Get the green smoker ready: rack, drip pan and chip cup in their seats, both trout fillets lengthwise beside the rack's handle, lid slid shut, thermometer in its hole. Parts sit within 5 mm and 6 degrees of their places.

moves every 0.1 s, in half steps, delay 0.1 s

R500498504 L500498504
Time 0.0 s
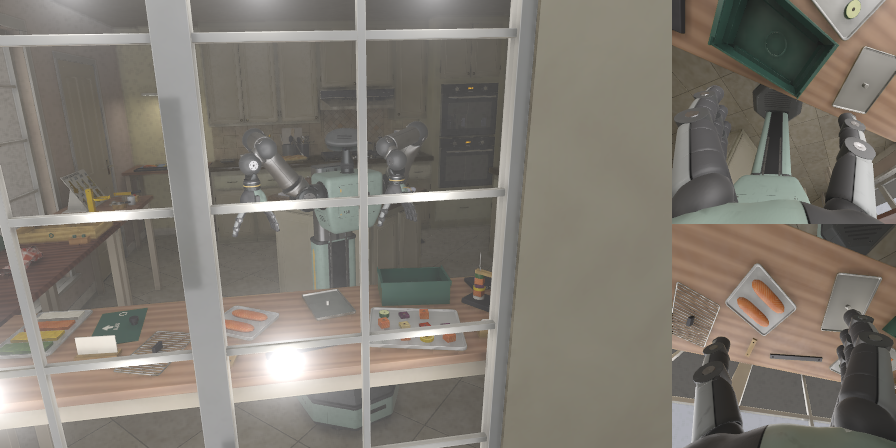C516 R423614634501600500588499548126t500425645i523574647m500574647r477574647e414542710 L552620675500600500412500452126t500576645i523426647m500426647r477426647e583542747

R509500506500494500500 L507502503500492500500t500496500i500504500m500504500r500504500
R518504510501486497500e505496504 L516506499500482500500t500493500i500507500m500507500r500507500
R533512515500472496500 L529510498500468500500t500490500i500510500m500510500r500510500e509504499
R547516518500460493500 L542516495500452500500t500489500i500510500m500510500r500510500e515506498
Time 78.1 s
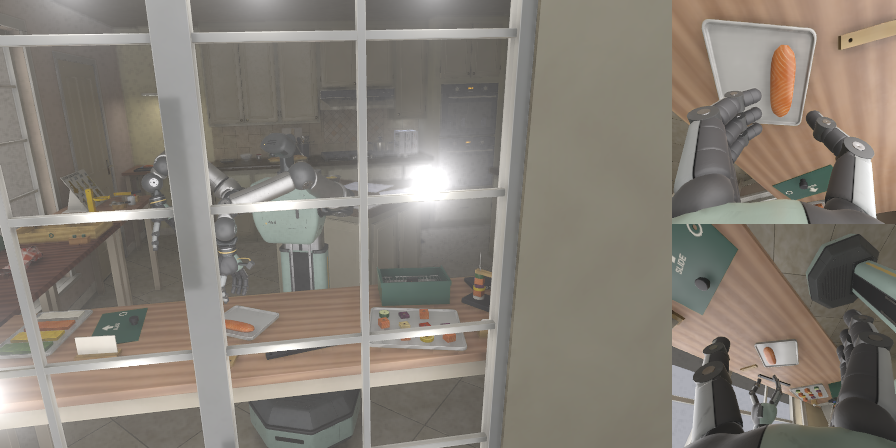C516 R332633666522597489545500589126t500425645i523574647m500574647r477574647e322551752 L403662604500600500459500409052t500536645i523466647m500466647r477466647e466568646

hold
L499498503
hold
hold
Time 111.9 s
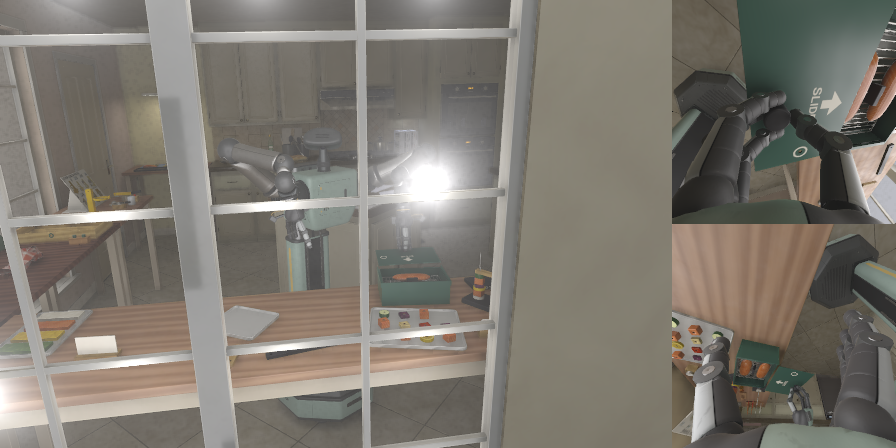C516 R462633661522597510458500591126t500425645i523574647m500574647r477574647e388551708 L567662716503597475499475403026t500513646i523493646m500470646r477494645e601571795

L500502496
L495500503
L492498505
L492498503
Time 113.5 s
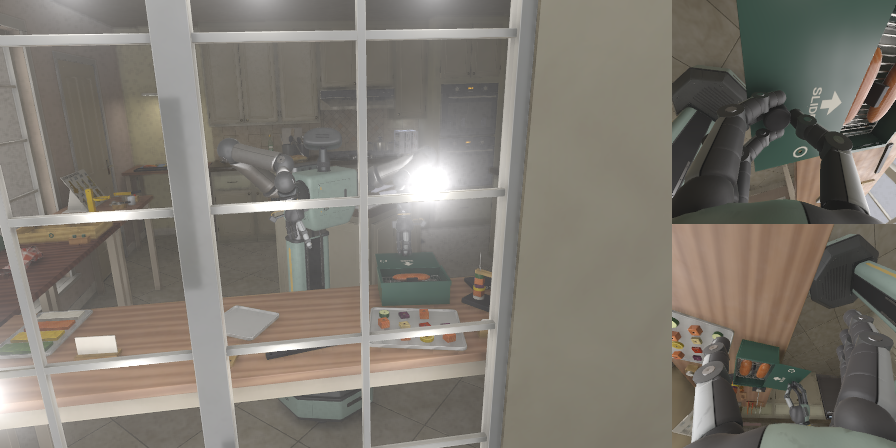C516 R461633661522597510458500591126t500425645i523574647m500574647r477574647e388551708 L567666713500597475499475403026t500513646i523493646m500470646r477494645e602575794

hold
L498494501
L499496494496498500500
L500498486493498500500i500501500m500512498
L502500480493500500500t500487494r500501500
L501498478493500500500m500513498
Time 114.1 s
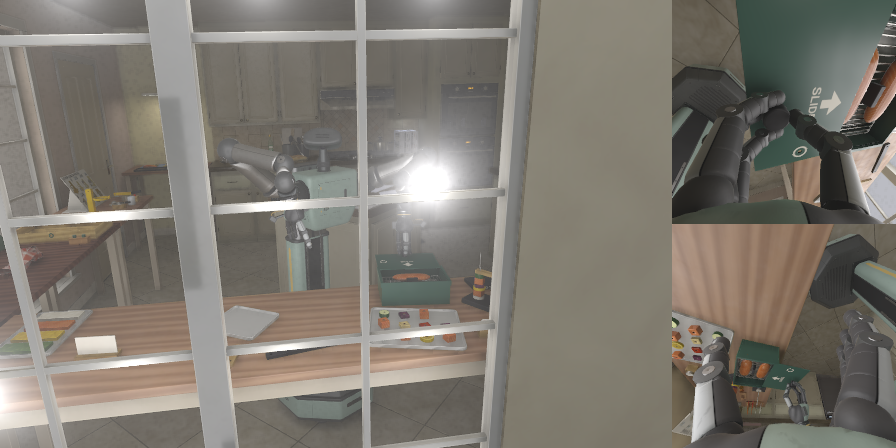C516 R461633661522597510458500591126t500425645i523574647m500574647r477574647e388551708 L567666711500596473500473404026t500513645i523492646m500469646r477494645e602575793

L500498469493500500500e490498480
L501496460
L500494455496500500500
L501496452497500499500
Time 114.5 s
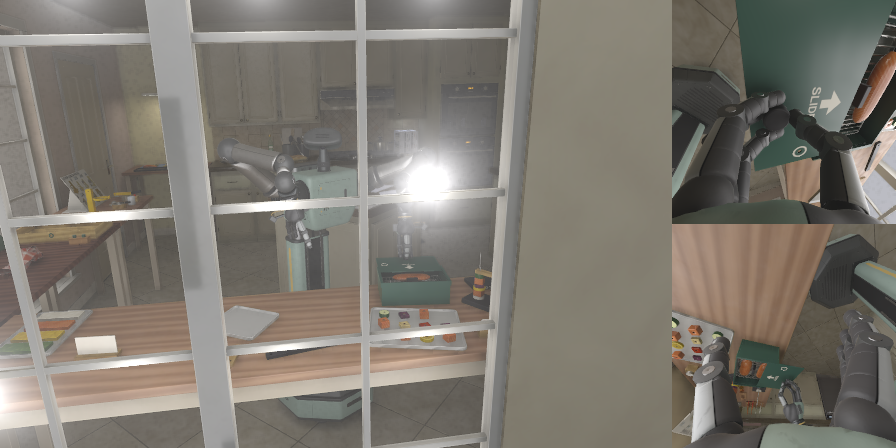C516 R461633661522597510458500591126t500425645i523574647m500574647r477574647e388551708 L567667703500595470500470405026t500513645i523492646m500469646r477494645e600575789

L501496450509500499500t500489495m500512499r500499500
L500494448522500501500
L500494448528500499500
L500496448528500499500t500491495m500514497
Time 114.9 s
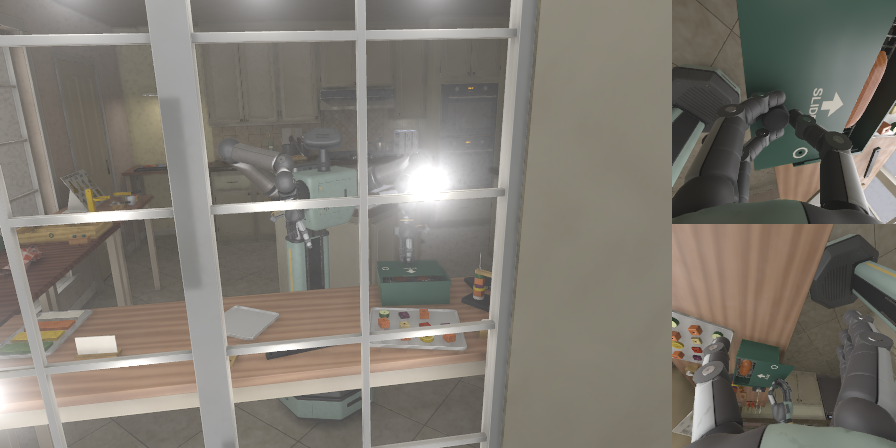C516 R462633662522597510458500591126t500425645i523574647m500574647r477574647e388551708 L567667692499597478500478403027t500512645i523492647m500468647r477494645e593576776

L500496448526500500500m500517496
L501494450522500501500t500492496
L501492457512500500500t500490496i500503499m500522495r500501500
L501492464t500489495i500504498m500524493r500503499
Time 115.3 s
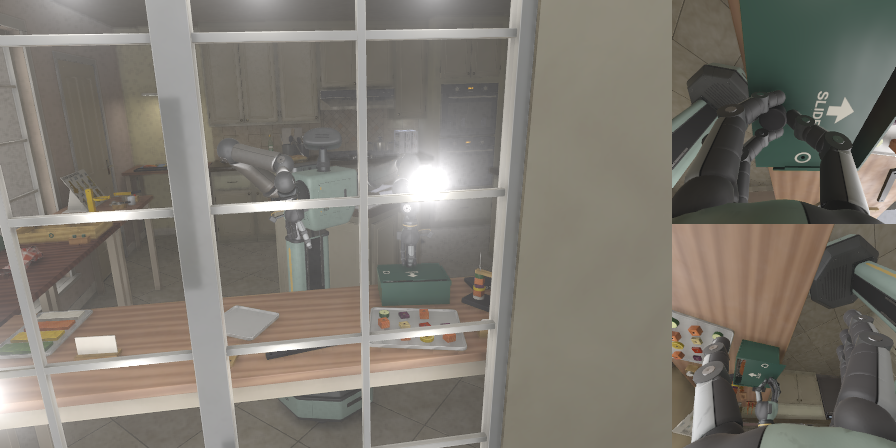C516 R461633661522597510458500591126t500425645i523574647m500574647r477574647e388551708 L567667680499600498500498400027t500510643i523492647m500466648r477494645e574578756

L502492477i500506497m500523494
L502492485499498498500t500491496m500522494
L503492493t500492497i500502499m500521495
Lm500520495r500499500
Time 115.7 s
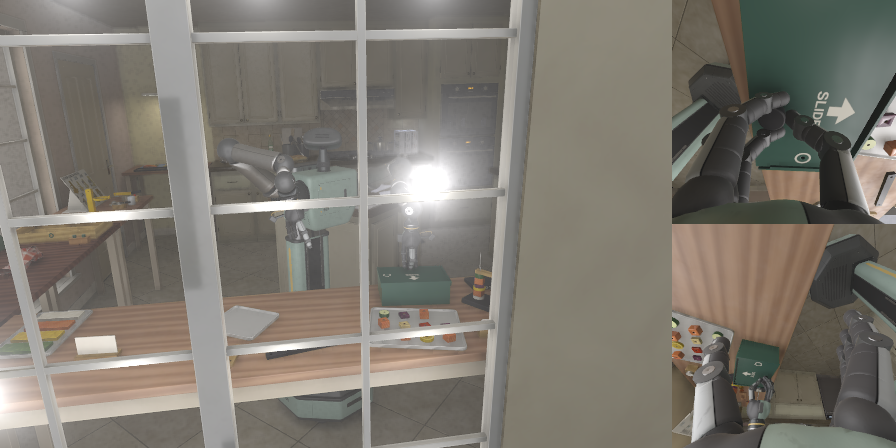C516 R462633661522597510458500591126t500425645i523574647m500574647r477574647e388551708 L567668674500600499500499400026t500509643i523497644m500465648r477496644e565581750

L501492502t500493497m500522494
L502492503
Lt500494497i500499500m500521494
hold
L500496504502500499500t500496498m500516496
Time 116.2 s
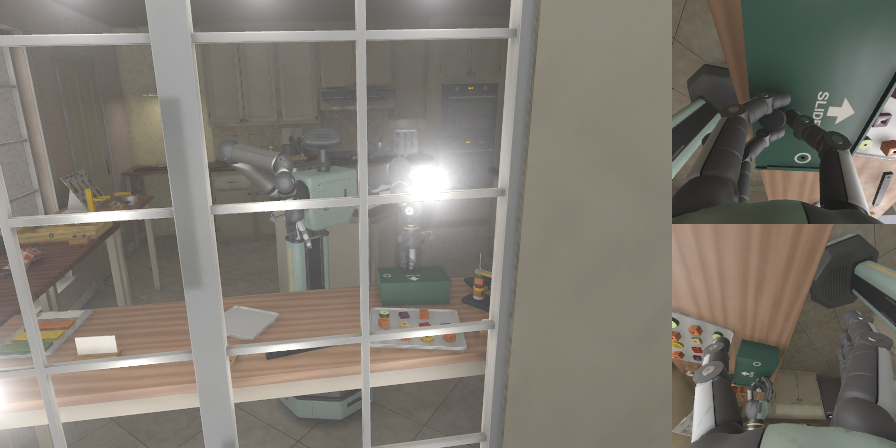C516 R461633661522597510458500591126t500425645i523574647m500574647r477574647e388551708 L567667673500600499500499400027t500509644i523498644m500465648r477495644e565581750

Lt500498499m500505499
Lt500499500m500499500
Lt500501500r500499500
Li500499500m500499500r500498500
